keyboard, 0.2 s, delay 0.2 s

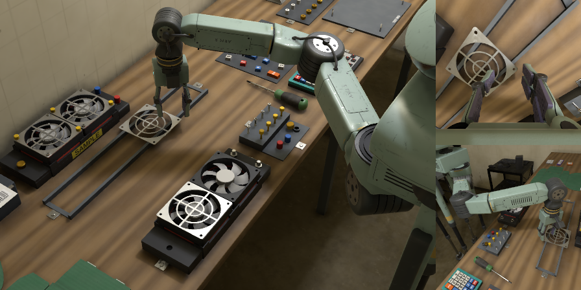R -113 968 1175, 0 100 -1, 98 0 21, 55. Base. Camera 1025, 0 68 73, 100 -1 0

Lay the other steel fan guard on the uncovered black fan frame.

> f1
